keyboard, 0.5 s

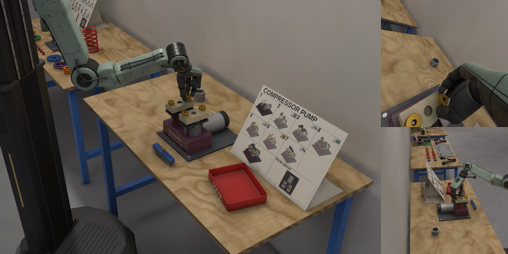R -19 913 1681, -1 100 0, 44 1 90, 28, tips 18 32 148, 31 79 150, 7 80 149, -14 50 68. Base. Camera 1103, 0 54 84, 100 1 0

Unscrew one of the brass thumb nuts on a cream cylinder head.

> e36 z6 thumb 1 0 0 middle 1 0 0 ring 0 -1 6
